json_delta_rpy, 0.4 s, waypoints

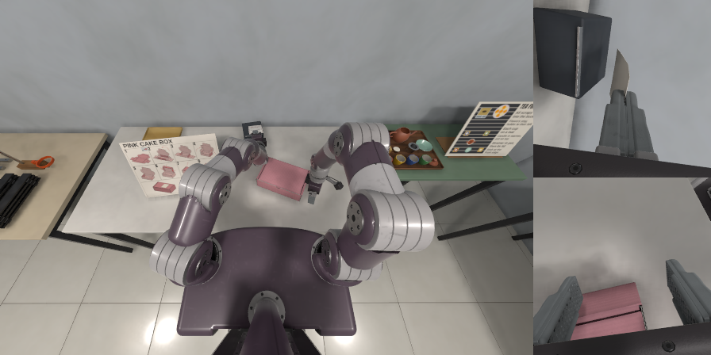R 359 -222 115, -11 -10 -99, -90 43 6, 86. L 696 60 156, 95 14 -27, 27 4 96, 0. Base. Head 0 60. Camera 9 -1 867, 50 0 -87, 0 -100 0

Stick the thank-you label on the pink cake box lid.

{"right": {"position": {"x": 0.7, "y": 0.0, "z": -0.2}, "rotation": {"roll": -0.1, "pitch": 0.0, "yaw": 0.0}}, "left": {"position": {"x": -128.7, "y": -72.5, "z": 0.4}, "rotation": {"roll": 0.1, "pitch": -0.5, "yaw": -14.1}}, "base": {"forward": 0.2, "left": 0.1, "turn_left": 0.0}}
